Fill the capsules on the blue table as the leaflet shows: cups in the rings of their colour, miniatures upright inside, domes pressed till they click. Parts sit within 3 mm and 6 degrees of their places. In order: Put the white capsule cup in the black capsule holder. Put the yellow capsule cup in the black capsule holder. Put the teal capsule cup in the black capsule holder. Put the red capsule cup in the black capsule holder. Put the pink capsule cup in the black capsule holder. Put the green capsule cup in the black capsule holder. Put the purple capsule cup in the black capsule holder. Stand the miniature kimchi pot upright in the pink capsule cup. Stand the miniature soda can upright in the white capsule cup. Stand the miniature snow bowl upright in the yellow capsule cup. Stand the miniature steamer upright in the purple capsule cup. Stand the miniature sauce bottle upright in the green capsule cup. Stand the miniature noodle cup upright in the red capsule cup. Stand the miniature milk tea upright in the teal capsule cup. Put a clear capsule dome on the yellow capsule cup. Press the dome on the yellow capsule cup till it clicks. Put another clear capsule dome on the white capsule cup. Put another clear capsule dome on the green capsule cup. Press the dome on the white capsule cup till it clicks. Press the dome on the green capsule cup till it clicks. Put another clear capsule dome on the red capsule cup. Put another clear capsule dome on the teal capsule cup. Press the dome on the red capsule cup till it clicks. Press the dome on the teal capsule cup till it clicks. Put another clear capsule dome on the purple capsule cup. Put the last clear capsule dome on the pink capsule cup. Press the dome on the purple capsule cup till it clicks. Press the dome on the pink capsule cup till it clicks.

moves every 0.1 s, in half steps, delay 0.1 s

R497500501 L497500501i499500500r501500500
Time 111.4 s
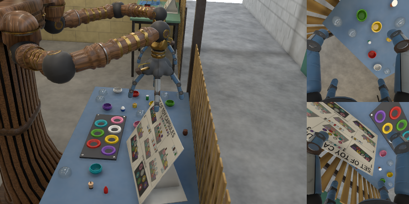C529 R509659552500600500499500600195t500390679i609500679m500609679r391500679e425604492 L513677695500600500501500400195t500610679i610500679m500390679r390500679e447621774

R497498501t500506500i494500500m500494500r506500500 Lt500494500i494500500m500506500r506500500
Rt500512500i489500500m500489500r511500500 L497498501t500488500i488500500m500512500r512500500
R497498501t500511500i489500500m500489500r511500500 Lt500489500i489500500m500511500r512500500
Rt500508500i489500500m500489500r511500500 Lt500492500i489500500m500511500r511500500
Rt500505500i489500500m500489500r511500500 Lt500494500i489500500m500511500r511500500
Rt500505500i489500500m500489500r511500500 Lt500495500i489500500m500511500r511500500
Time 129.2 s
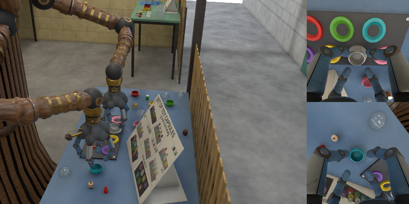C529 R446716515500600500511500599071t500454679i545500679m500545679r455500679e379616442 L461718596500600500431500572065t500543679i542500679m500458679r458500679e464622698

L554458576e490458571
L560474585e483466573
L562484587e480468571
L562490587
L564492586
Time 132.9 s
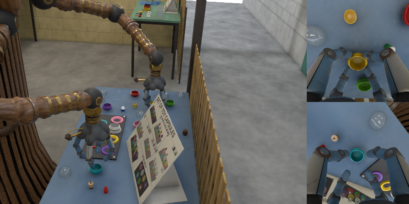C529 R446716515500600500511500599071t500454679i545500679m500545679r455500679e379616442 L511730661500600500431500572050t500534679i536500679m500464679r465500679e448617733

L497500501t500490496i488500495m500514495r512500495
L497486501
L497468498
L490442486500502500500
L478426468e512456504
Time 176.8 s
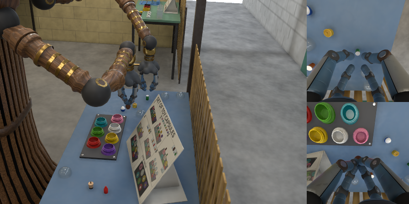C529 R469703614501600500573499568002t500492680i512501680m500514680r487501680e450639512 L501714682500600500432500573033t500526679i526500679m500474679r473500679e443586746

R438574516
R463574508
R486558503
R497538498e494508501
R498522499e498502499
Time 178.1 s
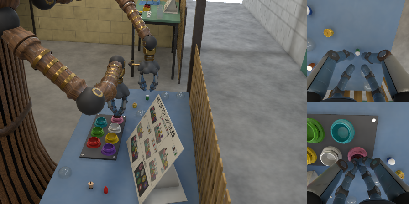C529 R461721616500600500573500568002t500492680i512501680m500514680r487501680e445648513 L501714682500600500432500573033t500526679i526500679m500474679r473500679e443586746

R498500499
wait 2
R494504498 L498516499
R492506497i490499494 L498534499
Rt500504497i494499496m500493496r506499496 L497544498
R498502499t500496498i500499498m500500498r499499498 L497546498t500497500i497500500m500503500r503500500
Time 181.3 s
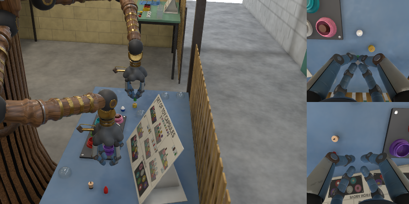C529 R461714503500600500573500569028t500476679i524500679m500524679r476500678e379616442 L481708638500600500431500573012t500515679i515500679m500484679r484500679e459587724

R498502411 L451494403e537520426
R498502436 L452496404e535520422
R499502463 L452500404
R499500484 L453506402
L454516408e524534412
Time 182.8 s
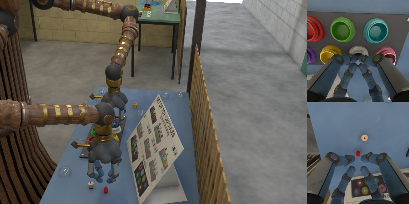C529 R461714484500600500573500568028t500476679i524500679m500524679r476500678e372613440 L460722593500600500432500573012t500515679i515500679m500484679r484500679e471606685

hold
Li492499495m501507496r508501496
L498500503
R498498503 L497500505
hold
R498500503
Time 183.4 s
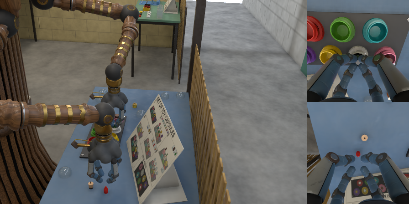C529 R461714484500600500573500568028t500476679i524500679m500524679r476500678e372613440 L459722593500600500432500573012t500515679i516500679m500484679r484500679e471606686

hold
hold
L501504503
L499506504t500496498i494499497m500505497r505501497
L498504503t500499499i498500499m500502499r502500499
Lt500501500i501500500m500499500r499500500
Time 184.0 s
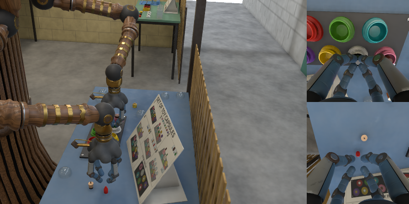C529 R461714485500600500573500568028t500476679i524500679m500524679r476500678e373613440 L460723593500600500431500573012t500515679i516500679m500483679r484500679e471607686

Lt500501500i501500500m500499500r499500500
Lt500502500i502500500m500498500r498500500
Lt500502500i502500500m500498500r498500500
Lt500503500i502500500m500498500r497500500
Li502500500m500499500r498500500
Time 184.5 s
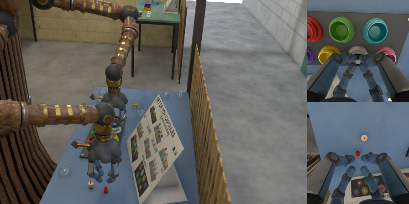C529 R461714485500600500573500568028t500476679i524500679m500524679r476500678e373613440 L459723593500600500432500573019t500519679i519500679m500480679r481500679e471607686

Lr499500500
hold
L499498502
L499484502
L498468506
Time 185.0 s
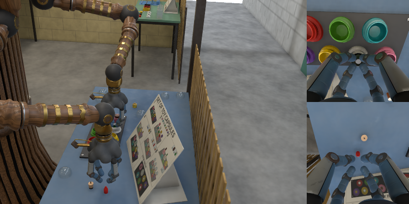C529 R461714485500600500573500568028t500476679i524500679m500524679r476500678e373613440 L460722593500600500432500573020t500520679i520500679m500480679r480500679e471606686

L501454527e501462530
L504446554t500502500i502500500m500497500r498500500e497450554
L509454582t500508500i508500500m500492500r492500500e487452579
L511470600e478458592
L513480608e469466598
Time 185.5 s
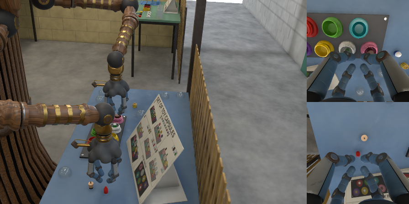C529 R461714485500600500573500568028t500476679i524500679m500524679r476500678e373613440 L462710610500600500432501573032t500526679i526500679m500474679r475500679e468594704

L511488610i502500500e464466594
L511494610
L513500608
L510514597e459482569
L511526583
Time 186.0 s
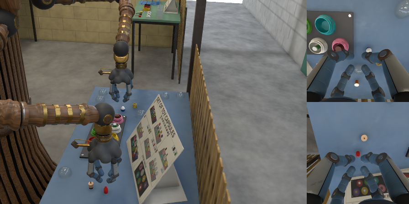C529 R461714485500600500573500568028t500476679i524500679m500524679r476500678e372613440 L465709639500600499432501573036t500528679i528500679m500472679r472500679e456587729

L505530552
L500526524
L498516506
hold
hold
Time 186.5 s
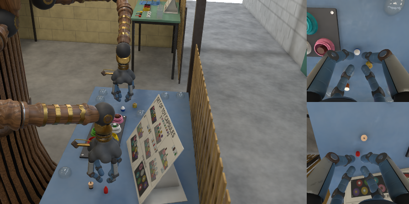C529 R461714485500600500573500568028t500476679i524500679m500524679r476500678e373613440 L466714646500600500432500573036t500528679i528500679m500472679r472500679e453589734

hold
L498518499
L498538499
L498548499
L498550499t500497500i497500500m500503500r503500500e505532489
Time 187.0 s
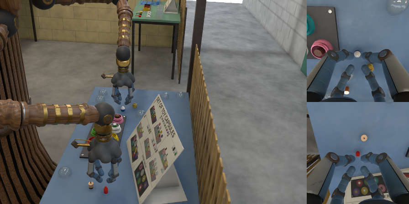C529 R461714485500600500573500568028t500476679i524500679m500524679r476500678e373613440 L466721646500600500432500573036t500528679i528500679m500472679r472500679e454594732

L497542501t500495500i495500500m500505500r505500500
L498528503t500495500i495500500m500505500r505500500
L499514502t500495500i494500500m500505500r505500500
L497506501t500495500i494500500m500505500r505500500
L497502501t500495500i494500500m500505500r505500500
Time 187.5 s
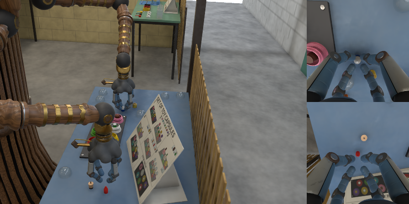C529 R461714485500600500573500568028t500476679i524500679m500524679r476500678e373613440 L466728646500600500432500573022t500520679i520500679m500479679r479500679e454599731

Lt500494500i494500500m500506500r506500500
Lt500494500i494500500m500506500r506500500
Lt500498499i497500499m500503499r502500499
Lt500496496i493500495m500507495r507500495
Lt500493495i488500493m500511493r511500493
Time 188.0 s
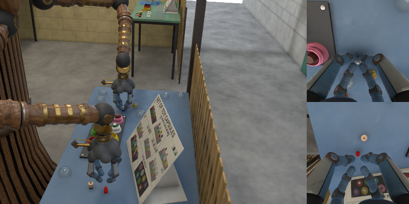C529 R461714485500600500573500568028t500476679i524500679m500524679r476500678e373613440 L466728646500600500432500573015t500517679i516500680m500482680r482500679e454599731

Lt500491495i487500492m500513493r513500493
L497498501t500492496
L497486501
L499468497
L496446481m500512493
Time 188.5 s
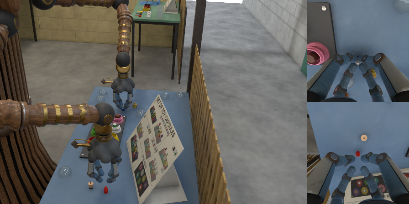C529 R461714485500600500573500568028t500476679i524500679m500524679r476500678e373613440 L466725645500600500431500573013t500516679i516500679m500483679r483500679e454597731

L494432457e521460473
L490442430e535474446
L489460407e542496429
R499500502 L487478396e544514416
L486488393e542518408
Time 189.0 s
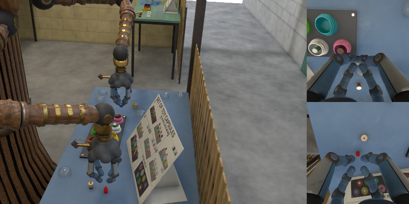C529 R461714485500600500573500568028t500476679i524500679m500524679r476500678e373613440 L464711625500600500431500573013t500516679i516500679m500483679r483500679e463593717

L485494392
L485498392
L486500393e526528399
L486502393e523518397
L486506393e516522397
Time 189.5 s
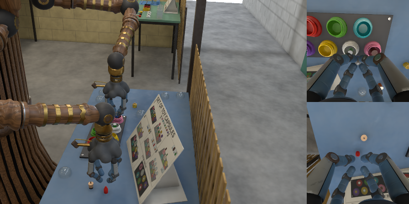C529 R461714485500600500573500568028t500476679i524500679m500524679r476500678e373613440 L461711594500600501431499573013t500516679i516500679m500483679r483500679e471599689

L487510396e509526399
L487518406e503526407
L489528424
L492538455
L497542486
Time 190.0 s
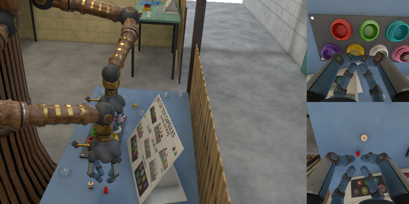C529 R461714485500600500573500568028t500476679i524500679m500524679r476500678e373613440 L458717571499600501431499573013t500516679i516500679m500483679r483500679e472607666

L500532500
L499520502
hold
hold
hold
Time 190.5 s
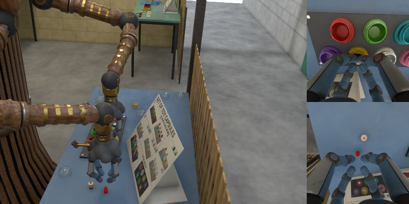C529 R461714485500600500573500568028t500476679i524500679m500524679r476500678e373613440 L458723570500600500432500573013t500516679i516500679m500483679r483500679e471611665

L499500504
hold
hold
L497504501i489500494m500511494
L497506501t500494497i491500496m500508496r509499495
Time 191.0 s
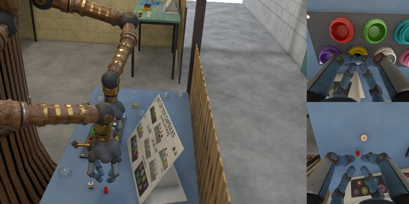C529 R461714485500600500573500568028t500476679i524500679m500524679r476500678e373613440 L458723571500600500432500573013t500516679i516500679m500483679r483500679e471611665

Lt500498499i497500498m500503498r503500498
Lt500501500i501500500m500499500r499500500
Lt500501500m500499500r499500500
Lt500502500i502500500m500499500r498500500
Lt500502500m500498500r498500500
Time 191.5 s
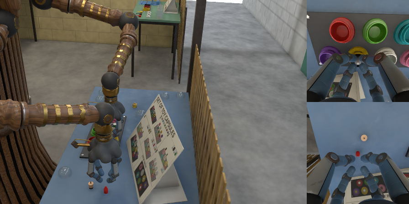C529 R461714485500600500573500568028t500476679i524500679m500524679r476500678e373613440 L458723571500600500432500573017t500518679i518500679m500481679r481500679e471611665

Lt500502500
Lt500502500
Lm500499500
Lm500499500r498500500
L499498502
L498486503e504484498
L498468506i502500499r501500500
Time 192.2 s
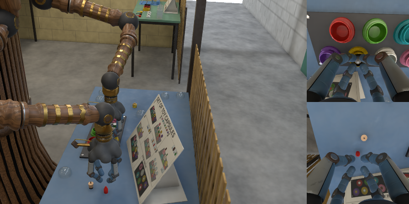C529 R461714485500600500573500568028t500476679i524500679m500524679r476500678e373613440 L458723571500600500431500573020t500520679i519500679m500480679r479500679e471610665

L504446519i502500500r501500500
L509432540t500503500i504500500m500497500r498500500
L518444569t500508500i508500500m500492500r493500500e505452569
L526466593t500507500m500493500
L526486606
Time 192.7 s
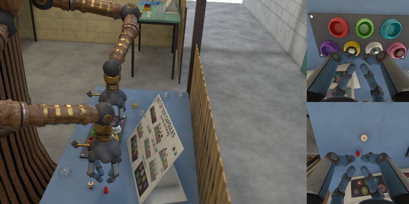C529 R461714485500600500573500568028t500476679i524500679m500524679r476500678e373613440 L461709582501600500432501573030t500525679i524500678m500475678r475500678e473599681

L527498609e485480599
L528506607e482476590
L528510607
L528512607
L528512607e468484585
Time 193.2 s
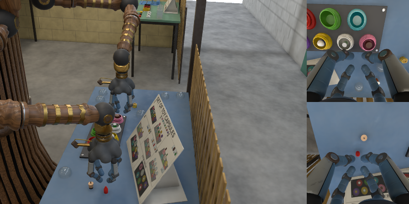C529 R461714485500600500573500568028t500476679i524500679m500524679r476500678e372613440 L469709611500600499432500573036t500528679i528500679m500472679r472500679e466595709

L528512607e466478581
L528512607e462486576
L528512607e460486572
L528512604e460486565
L525510598e460484562
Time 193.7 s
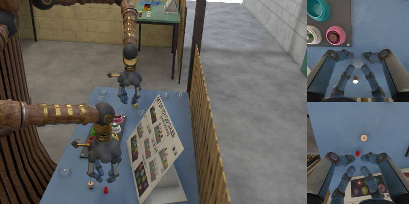C529 R461714485500600500573500568028t500476679i524500679m500524679r476500678e373613440 L478712641500600500432500573036t500528679i528500679m500472679r472500679e455590731

L523510586e465486551
Re504496501 L517506563
L508502537
L503502517
L497506505
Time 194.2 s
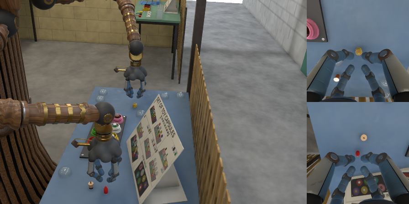C529 R461714485500600500573500568028t500476679i524500679m500524679r476500678e373612440 L483714659500600500432500573036t500528679i528500679m500472679r472500679e449587739

hold
hold
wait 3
L498500499
hold
hold
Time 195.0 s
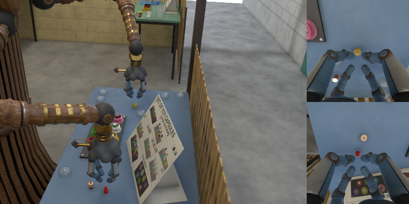C529 R461714485500600500573500568028t500476679i524500679m500524679r476500678e373612440 L483714658500600500432500573036t500528679i528500679m500472679r472500679e449587739

hold
L497518501
L497536501
L497546501
L499550502t500498500i498500500m500502500r502500500
L496542502t500495500i496500500m500505500r505500500
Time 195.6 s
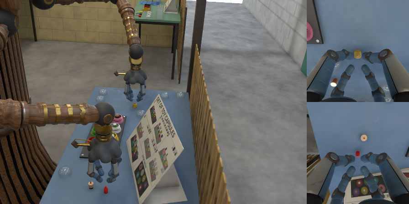C529 R461714485500600500573500568028t500476679i524500679m500524679r476500678e373612440 L483723658500600500432500573036t500528679i528500679m500472679r472500679e450595738

L498526503i496500500
L499512502t500495500i495500500m500505500r505500500
L497506501t500495500i495500500m500505500r505500500
Lt500495500i495500500m500505500r505500500
Lt500495500i495500500m500505500r505500500
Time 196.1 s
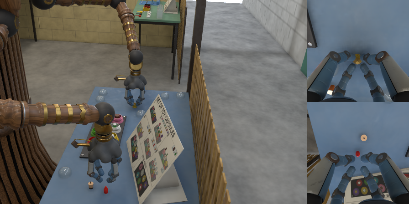C529 R461714485500600500573500568028t500476679i524500679m500524679r476500678e373612440 L482728658500600500432500573021t500520679i521500679m500479679r479500679e450598737

Lt500495500i495500500m500505500r505500500
Lt500497500i497500500m500501500r506500500
Lt500499499i498500499m500502499r502500499
Lt500497498i494500496m500507496r505500496
Lt500495497i491500495m500510495r507500495
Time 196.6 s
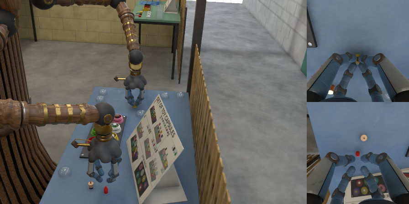C529 R461714485500600500573500568028t500476679i524500679m500524679r476500678e373612440 L482728658500600500432500573013t500516679i517500679m500483679r484500679e450598737

Li493500497m500507497
Lm500506497
hold
L499500502
hold
L497498501
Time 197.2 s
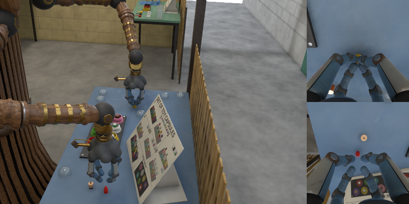C529 R461714485500600500573500568028t500476679i524500679m500524679r476500678e373612440 L483728658500600500432500573008t500513677i516501678m500485678r486501678e449598737

L497496501
L500492500
L500492500
L497494501
hold
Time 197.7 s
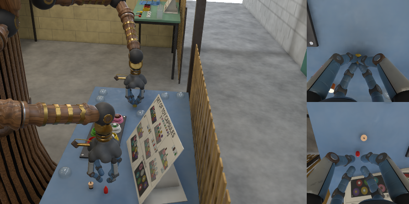C529 R461714485500600500573500568028t500476679i524500679m500524679r476500678e373612440 L483726658500600500432500573008t500513677i516501678m500485678r486501678e449597738

hold
hold
L499494502
L499486502
L498474499e503478499
L496464495e505472496
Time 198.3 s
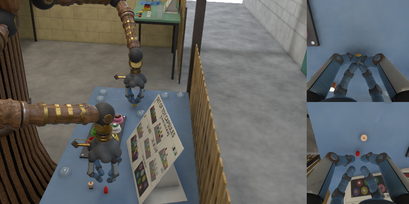C529 R461714485500600500573500568028t500476679i524500679m500524679r476500678e373612440 L482724658500600500432500573008t500513677i516501678m500485678r486501678e449594738

L492458480e507476493
L489458463e515480481
L485462444e524486468
L482468427e531492458
L481476419e535500449
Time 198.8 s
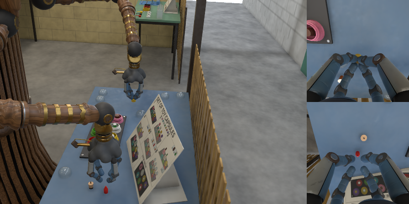C529 R461714485500600500573500568028t500476679i524500679m500524679r476500678e373612440 L480713648500600500431500573008t500513677i516501678m500485678r486501678e454589732

L478484416e538510439
L478488412e536516437
L477492414e535518432
L477494414e533512431
L477496414e531514427
